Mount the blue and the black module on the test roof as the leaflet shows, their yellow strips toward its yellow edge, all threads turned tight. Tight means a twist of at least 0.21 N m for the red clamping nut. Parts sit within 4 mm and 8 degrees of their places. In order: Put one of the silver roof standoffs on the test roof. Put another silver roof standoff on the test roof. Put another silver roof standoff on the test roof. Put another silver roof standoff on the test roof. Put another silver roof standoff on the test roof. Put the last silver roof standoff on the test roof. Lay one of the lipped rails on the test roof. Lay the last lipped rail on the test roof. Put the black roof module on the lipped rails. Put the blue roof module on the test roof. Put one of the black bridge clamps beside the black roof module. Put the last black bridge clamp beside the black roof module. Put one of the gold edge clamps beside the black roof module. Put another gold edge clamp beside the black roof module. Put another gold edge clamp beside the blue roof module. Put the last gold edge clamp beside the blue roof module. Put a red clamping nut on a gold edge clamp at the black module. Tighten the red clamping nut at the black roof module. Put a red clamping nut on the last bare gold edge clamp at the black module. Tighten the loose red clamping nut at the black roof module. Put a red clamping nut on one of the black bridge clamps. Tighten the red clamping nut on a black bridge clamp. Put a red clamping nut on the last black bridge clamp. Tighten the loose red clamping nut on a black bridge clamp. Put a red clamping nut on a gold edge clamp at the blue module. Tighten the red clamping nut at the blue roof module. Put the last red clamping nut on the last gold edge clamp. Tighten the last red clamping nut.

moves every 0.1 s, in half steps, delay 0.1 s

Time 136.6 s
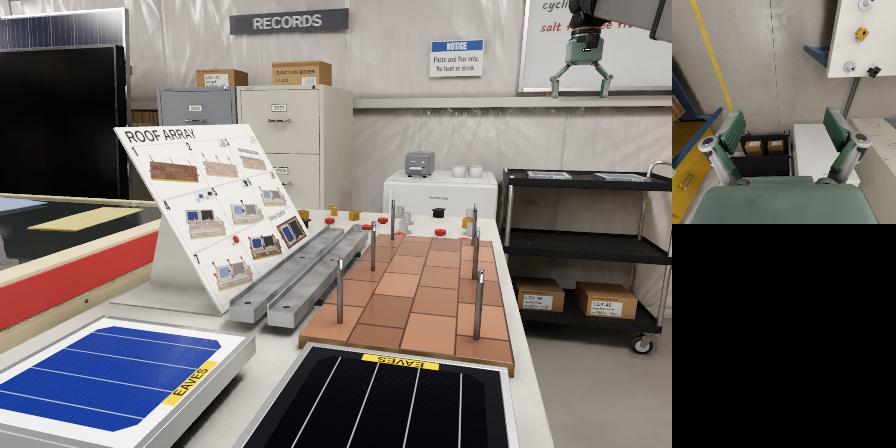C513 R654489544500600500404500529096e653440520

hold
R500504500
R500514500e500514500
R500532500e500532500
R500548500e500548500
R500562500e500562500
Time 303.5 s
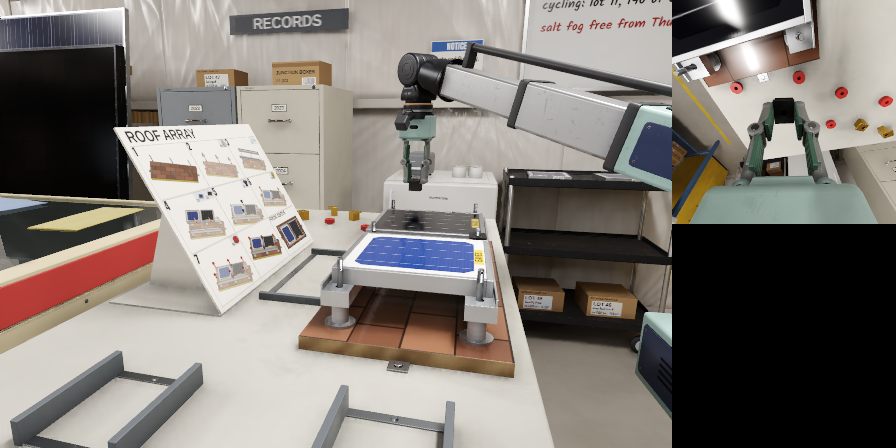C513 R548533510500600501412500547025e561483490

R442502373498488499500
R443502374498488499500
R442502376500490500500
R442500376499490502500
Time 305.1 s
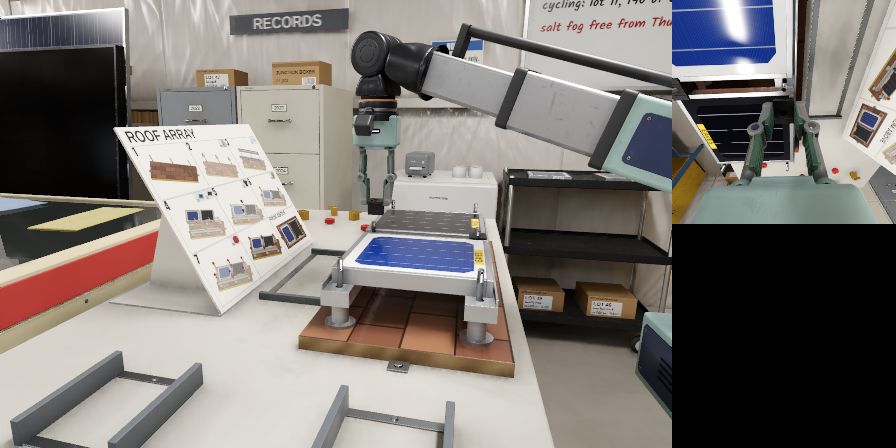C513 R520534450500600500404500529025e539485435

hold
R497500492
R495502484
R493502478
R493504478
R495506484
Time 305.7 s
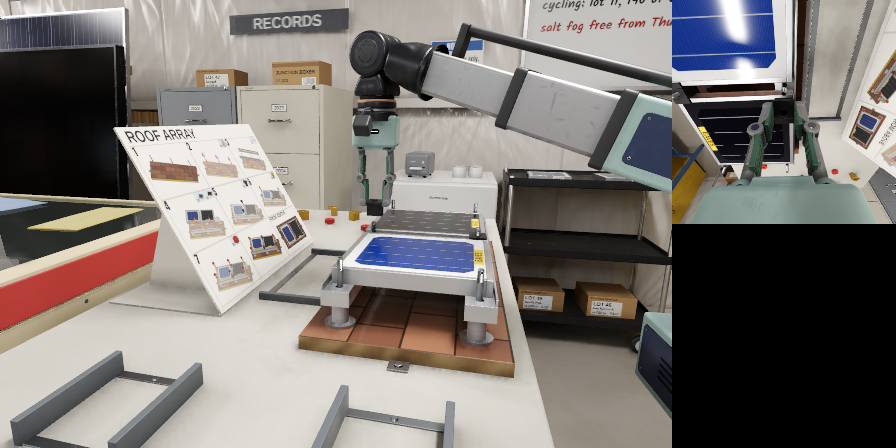C513 R519534448500600500404500530025e538485434

R496508491
R499508497
R500508500
R500510500
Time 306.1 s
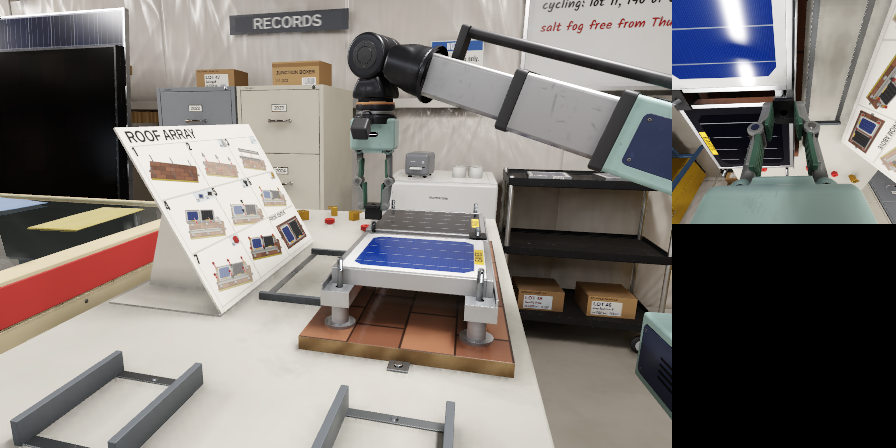C513 R518535446500600500404500529025e538486432

R500510500502500501500
R501510498504500502500
R502510496506500505500
R503512495508500506500
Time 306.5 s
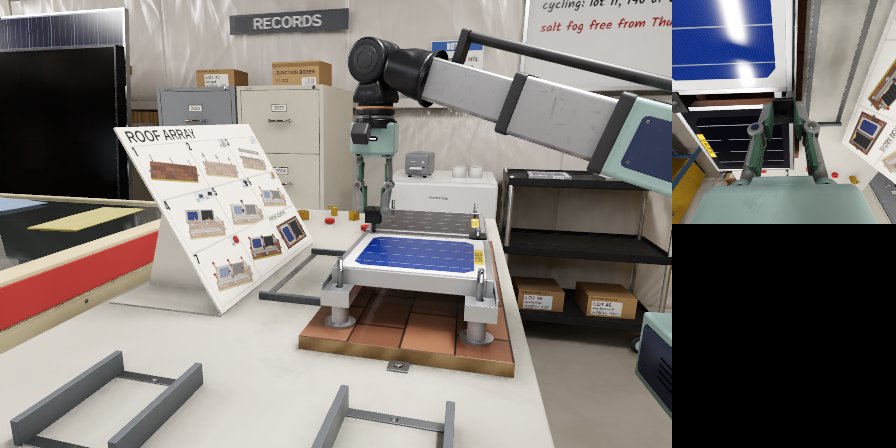C513 R518537446500600500404500529025e538487431

R505512496508500506500
R504512497
R501512498
R501512498
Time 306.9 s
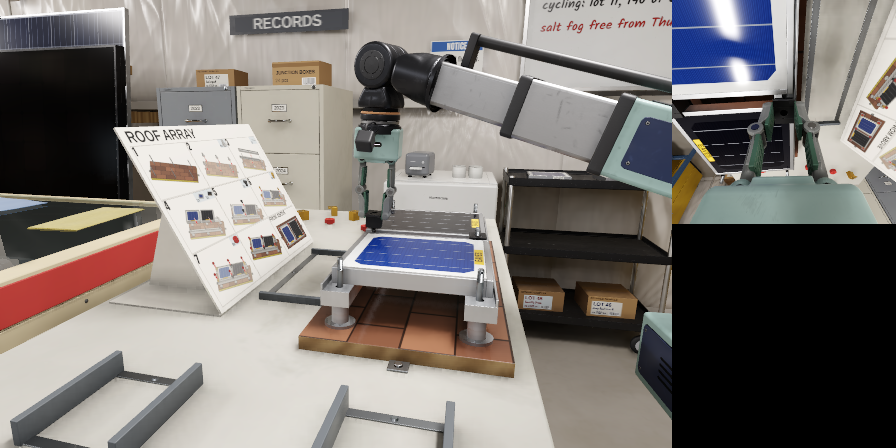C513 R519539445496600505405495529025e540489428

R501510498
R500510500496500498500
R499508502496500495500
hold
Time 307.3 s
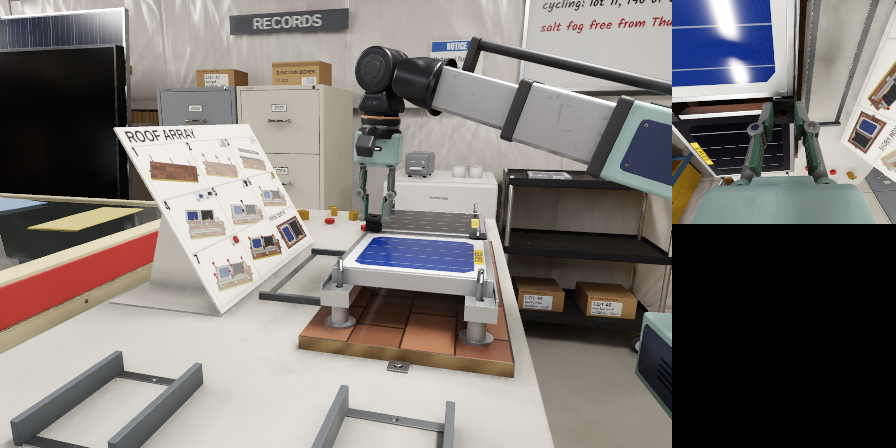C513 R519540445496600505405495529025e540490428

hold
hold
R499506502496500498500
R499510502495500497500
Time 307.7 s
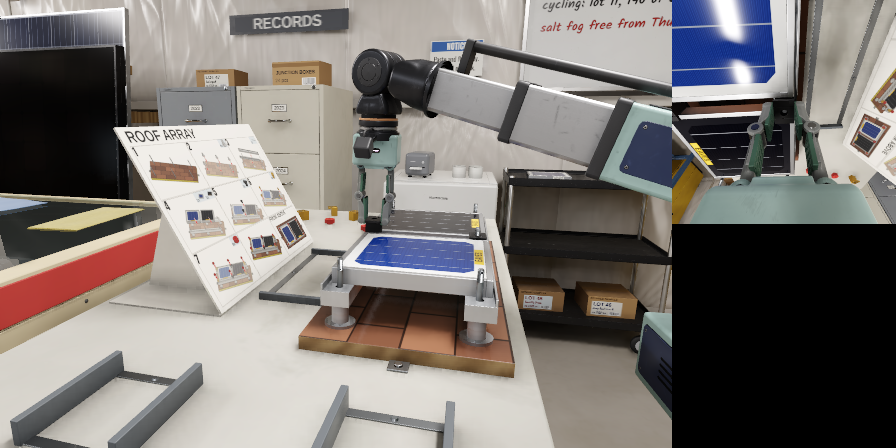C513 R519541445498600503404497529025e539491429

R499516502496500495500
R499518502497500496518
hold
R499508502498500499500
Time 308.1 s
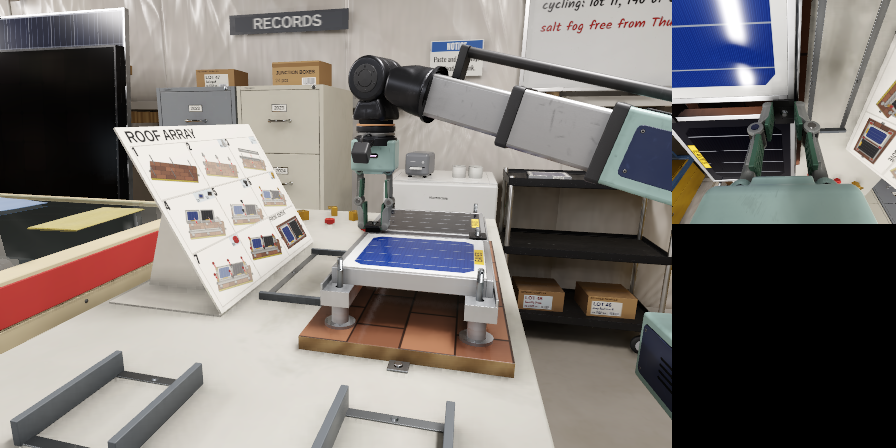C513 R519544445500600501404500529025e538493431

R500502500
hold
hold
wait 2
R501482503
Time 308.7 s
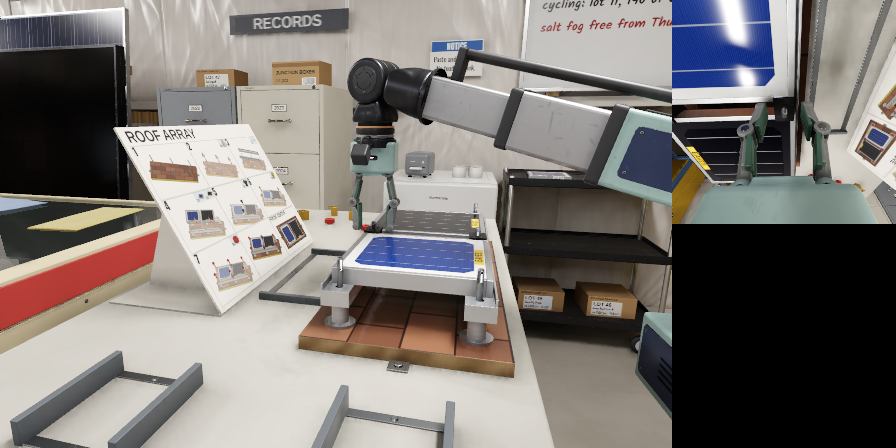C513 R519544445500600500404500529043e538494431

R504464509
R520456531
R540462559
R557476586
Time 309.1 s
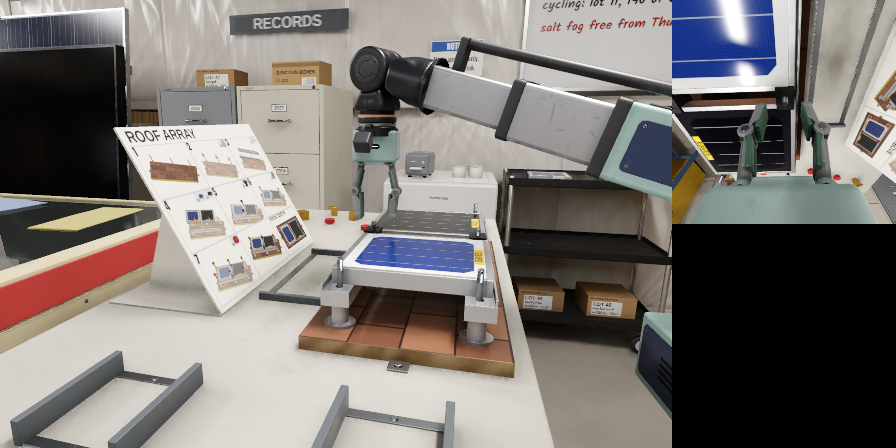C513 R520539448500600500404500530043e539490433

R569488603
R576496611
R579500613
R578500615
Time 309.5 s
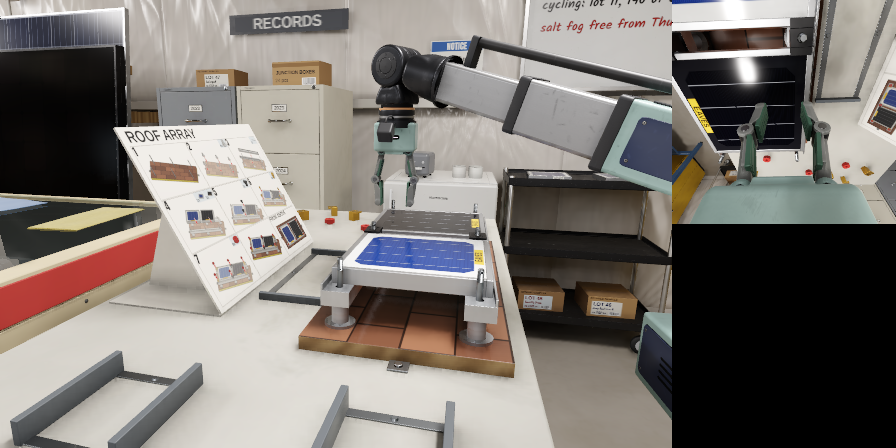C513 R531537465500600500404500530043e547487446

R578500615
R578500615
R578500615
R578500615
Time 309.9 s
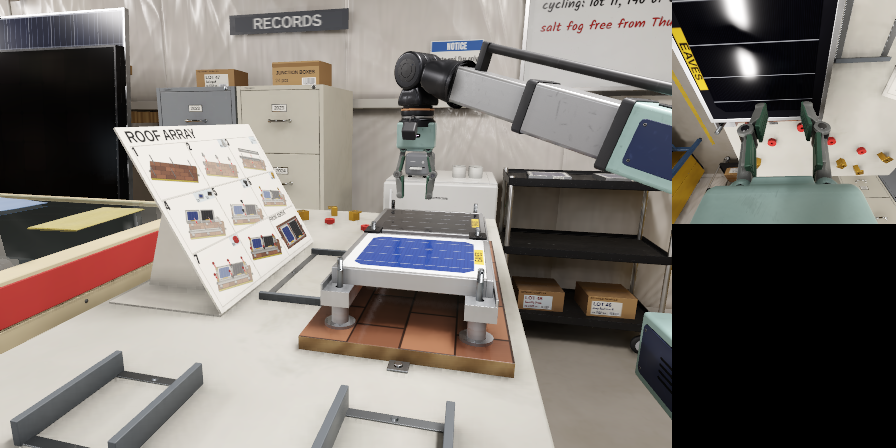C513 R544537484500600499404500529043e558487463

R578500615
R578500615
R578502615
R578506615
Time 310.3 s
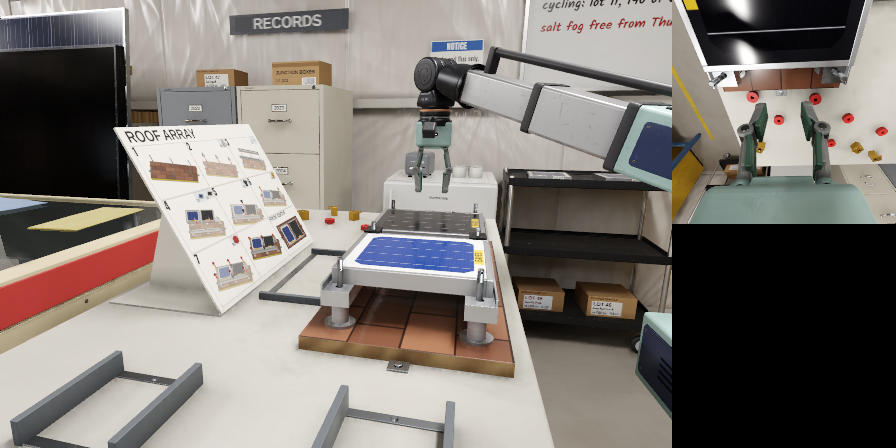C513 R557537503500600499404500529043e568487480

R576512614
R576522611
R574534610
R571550606
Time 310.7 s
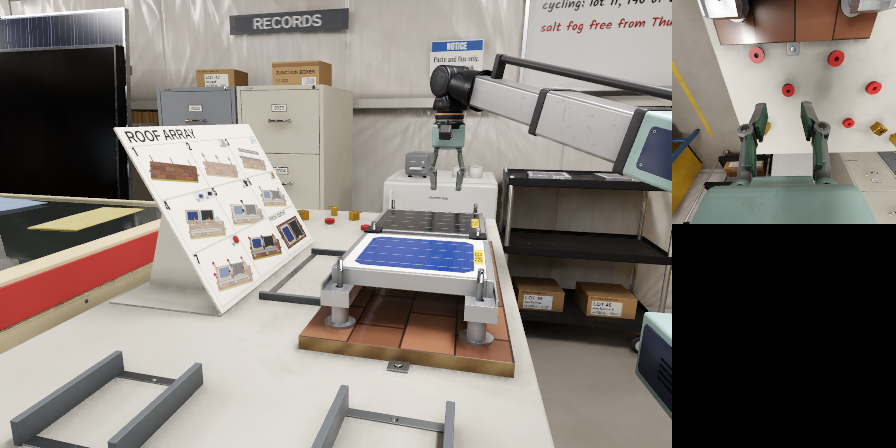C513 R570539522500600499404500529043e579488498

R569562601
R566570595
R561570587
R547558569
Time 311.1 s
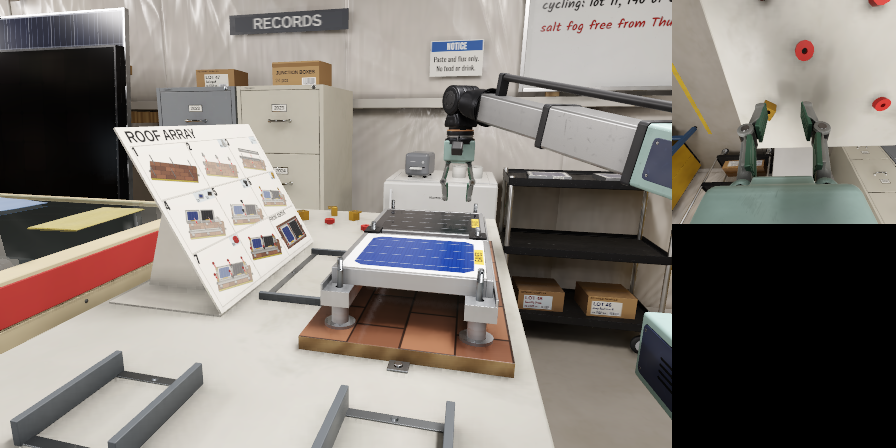C513 R581549538500600499404500529043e588496514

R532540548
R519522528
R509512514
R504506506
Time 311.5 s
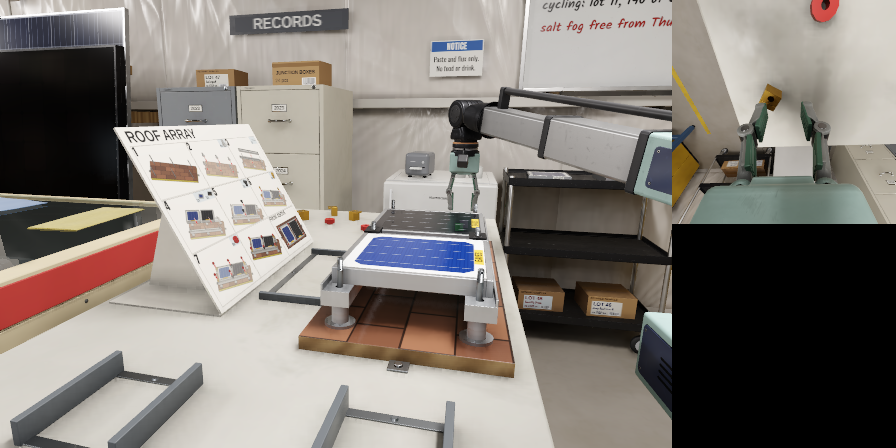C513 R587556546500600500404500529043e594502523

hold
hold
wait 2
R502500496500510500500
R504500493500522500500
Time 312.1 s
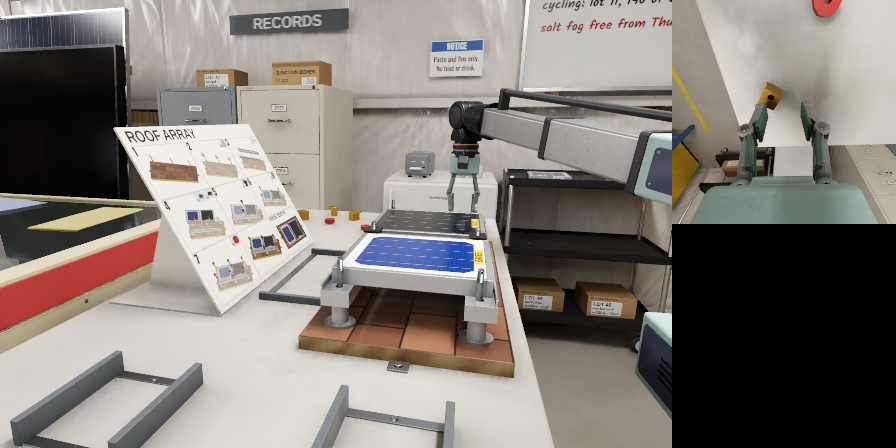C513 R587556547500600500404500529043e594503523

R508500488500540500500
R510498485500556500500
R511498483500566500500
R511500483500566500500
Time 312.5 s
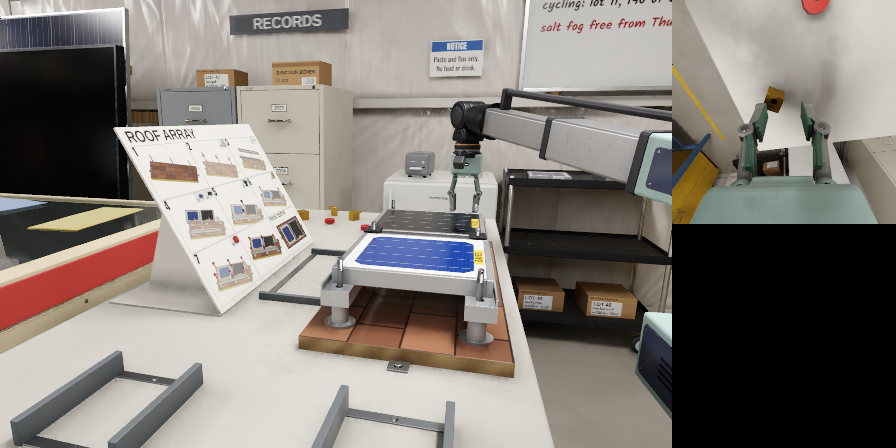C513 R588556545500600500412500547043e595503522

R509500487500552500500
R507500490500536500500
R505500494500520500500
R502500496500510500500
